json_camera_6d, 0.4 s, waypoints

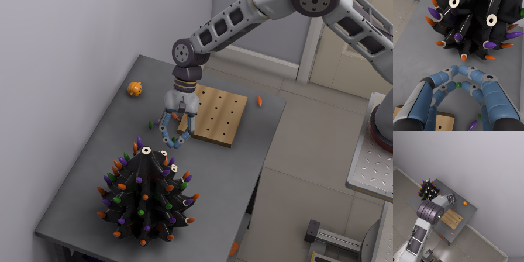R -61 26 1787, -19 92 34, -98 -16 -11, 0, tips 18 -6 146, 18 7 146, -18 13 147, -18 -12 147. Camera 1545, 4 -61 -79
{"arm": {"position": [-0.061, 0.026, 1.787], "rotation": [0.042, 0.358, -0.933, -0.981, -0.161, -0.106], "gripper": 0.000, "thumb": [0.018, -0.006, 0.146], "index": [0.018, 0.007, 0.146], "middle": [-0.018, 0.013, 0.147], "ring": [-0.018, -0.012, 0.147]}}

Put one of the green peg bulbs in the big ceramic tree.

{"arm": {"position": [-0.041, 0.025, 1.750], "rotation": [0.573, 0.359, -0.737, -0.820, 0.232, -0.524], "gripper": 0.000, "thumb": [0.018, -0.003, 0.145], "index": [0.018, 0.004, 0.145], "middle": [-0.018, 0.006, 0.145], "ring": [-0.018, -0.005, 0.145]}}
